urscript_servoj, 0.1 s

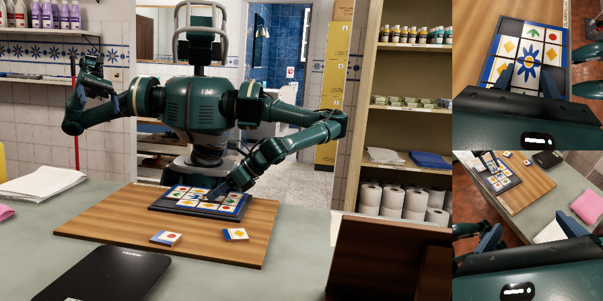R joints 10 64 44 144 -71 92 -11, 302 -255 251, 57 54 -62, 80 -52 29, 110. L joints 81 67 -91 103 -52 54 -73, 450 191 46, 5 -74 -67, -100 0 -8, 54. Torso joints 342. Base. Camera 1425 441 413, -95 -22 -23, -23 97 5
servoj([0.1732, 1.1126, 0.7743, 2.5114, -1.2360, 1.6044, -0.1853]) # right
rq_move(0) # right
servoj([1.4086, 1.1630, -1.5941, 1.7936, -0.9114, 0.9511, -1.2752]) # left
rq_move(130) # left
set_torso([0.342])
set_base([0.000, 0.000, 0.0000])

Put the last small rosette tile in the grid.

servoj([0.1679, 1.1033, 0.7760, 2.5156, -1.2414, 1.6077, -0.1884]) # right
servoj([1.4211, 1.1632, -1.6169, 1.8007, -0.9076, 0.9375, -1.2788]) # left
rq_move(144) # left
set_torso([0.344])
